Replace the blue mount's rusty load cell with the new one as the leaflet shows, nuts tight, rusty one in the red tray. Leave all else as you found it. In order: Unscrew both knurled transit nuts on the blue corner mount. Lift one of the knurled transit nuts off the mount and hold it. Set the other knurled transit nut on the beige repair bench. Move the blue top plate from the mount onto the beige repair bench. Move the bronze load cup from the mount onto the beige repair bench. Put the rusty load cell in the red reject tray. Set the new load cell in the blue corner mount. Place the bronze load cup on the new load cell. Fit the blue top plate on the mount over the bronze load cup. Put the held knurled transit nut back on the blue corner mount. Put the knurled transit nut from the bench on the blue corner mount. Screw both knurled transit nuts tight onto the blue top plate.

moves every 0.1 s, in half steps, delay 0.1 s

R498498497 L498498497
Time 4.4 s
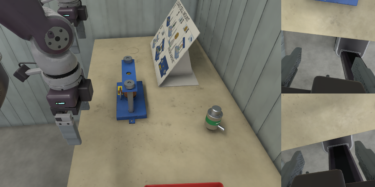C542 R462592330500600500502500400094e428482300 L446583408500600500502500400094e410473380

B502503502
B507510508
B513519515
B519529522
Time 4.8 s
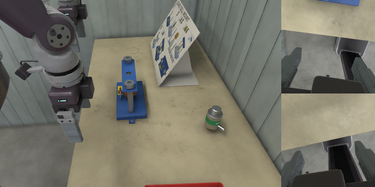C542 R464592335501600501504501400094e431482306 L446583412500600500505500400094e411473385

B525538529
B529545535
R502500506 B532550539
B534554542
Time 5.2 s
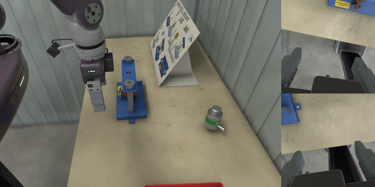C542 R474592363500600501514500401094e443482330 L448583438500600500514500401094e416473407

B536556544
B536556544
B534554542
B532550538
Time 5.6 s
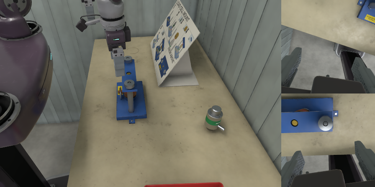C542 R481592400500600500527500404094e455482363 L446583471500600499527499404094e418473435

B529544534
B524537529
B518529522
B513519515
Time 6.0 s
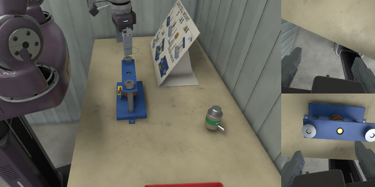C542 R483592426500600500535500406094e460482386 L442583494500600499535499406094e417473454

B506509507
hold
hold
hold
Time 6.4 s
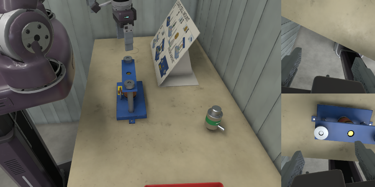C542 R483592429500600500536500407094e461482389 L441583496500600500536500407094e416472457

hold
hold
hold
hold
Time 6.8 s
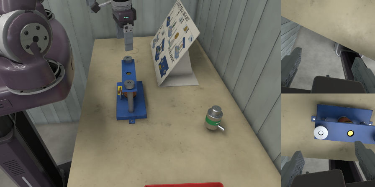C542 R483592429500600500536500407094e461482389 L441583496500600499536499407094e417473458

hold
hold
L499498498
R501502487500506500462 L507502488500514500462
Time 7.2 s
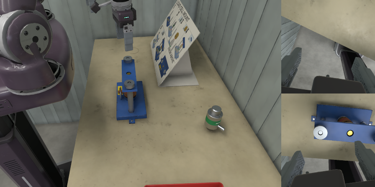C542 R483592429500600501536500407094e461482389 L441583496500600500536500407094e417473458

R504510459500522500500 L525510462500548500500
R509516430500538500500 L542516436500578500500
R511520409500550500500 L552518422502592499500
R514522402500554500500 L552518420499596498500
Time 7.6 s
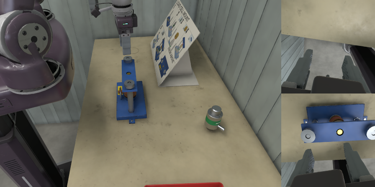C542 R485596416500600501512501401056e463481384 L449587485500600500489500401056e421473454

R513522400500554500500 L552518422499598498500
R511522409497552499500 L552520422499598498500
R507520421497546499500 L551522421499598498500
R506514441497534499500 L552522422499598498500
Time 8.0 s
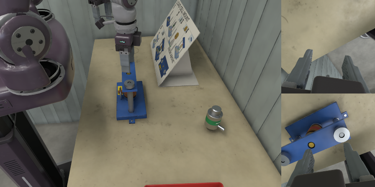C542 R488601398500600501475501403056e468480377 L460591469499600501426500433056e428475450

R502506467 L552520422499598498500
R499500488 L552520422497598499500
R498498497500500500500 L552520422497598499500
L552522422497598499500
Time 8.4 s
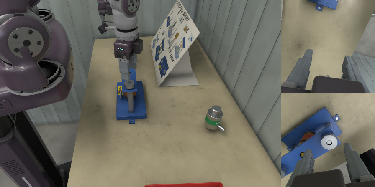C542 R488602393500600500468500405056e469480376 L469595455499600501401499489056e435477446

L552522422496598498500
L552520422496594498500
L548518427499590498500
L538514441499574498500
